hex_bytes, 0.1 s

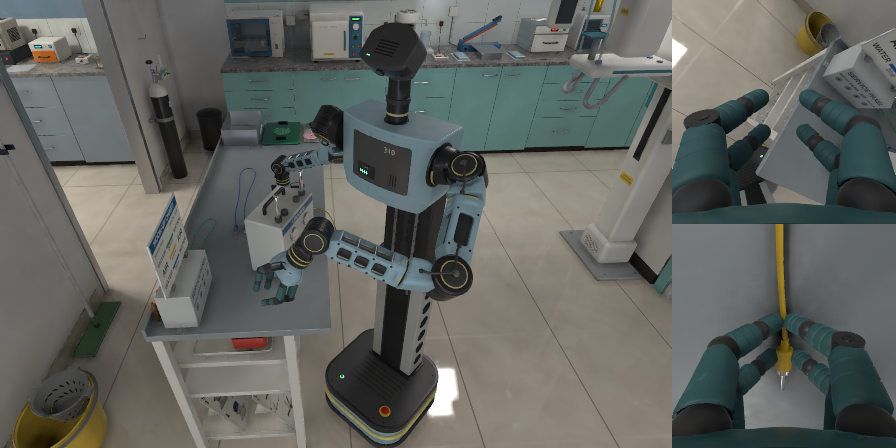R -233 1063 1542, 2 100 1, 3 0 -100, 0, tips 18 -8 132, 19 8 131, -19 13 131, -19 -13 131. L -176 749 719, -59 81 -1, -53 -38 76, 25, tips 19 21 131, 19 -21 131, -19 -21 131, -19 20 132. Base. Camera 1928, 0 60 80, 100 1 0

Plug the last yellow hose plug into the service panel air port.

7E68207667F980A7FEFFF800800800800800800800800800800800800800806804800800800C67800800800800800800800800800800800800800800800
